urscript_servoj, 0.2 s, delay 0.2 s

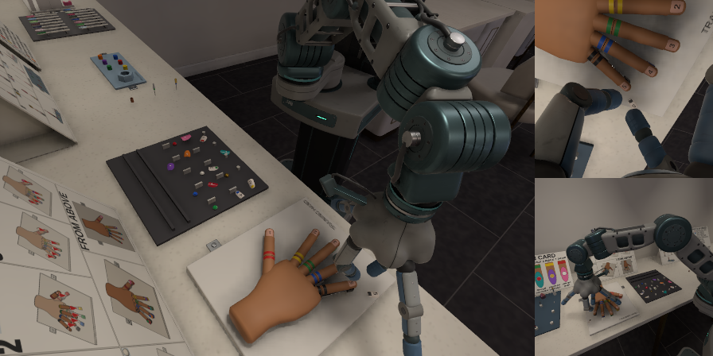R joints -10 -37 44 66 0 70 -94, 558 387 86, 0 0 -100, -78 63 0, 13, tips 0 -16 158, 124 0 138, 0 16 158, -124 0 138. Torso joints 539. Base. Camera 860 379 510, -60 -38 -70, -61 79 9
servoj([-0.1679, -0.6543, 0.7760, 1.1481, 0.0035, 1.2161, -1.6390])
rq_move(234)
set_thumb([0.000, -0.016, 0.158])
set_index([0.124, 0.000, 0.138])
set_middle([0.000, 0.016, 0.158])
set_ring([-0.124, 0.000, 0.138])
set_torso([0.539])
set_base([0.000, 0.000, 0.0000])

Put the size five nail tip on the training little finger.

servoj([-0.2171, -0.6088, 0.8130, 1.0934, 0.0001, 1.2639, -1.5626])
set_thumb([0.000, -0.017, 0.158])
set_base([0.000, 0.000, 0.0002])
